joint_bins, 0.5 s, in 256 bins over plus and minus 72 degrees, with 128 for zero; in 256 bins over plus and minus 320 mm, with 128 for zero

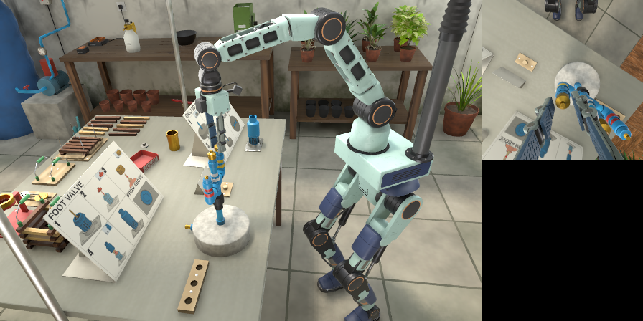R joints 5 29 1 72 0 78 159, 584 -43 338, 0 0 -100, -30 96 0, 34. Torso joints 363. Base. Camera 801 896 915, -25 -79 -56, -94 34 -6

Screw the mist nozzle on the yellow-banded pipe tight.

139 128 145 129 119 128 34 63 128 128 128 128
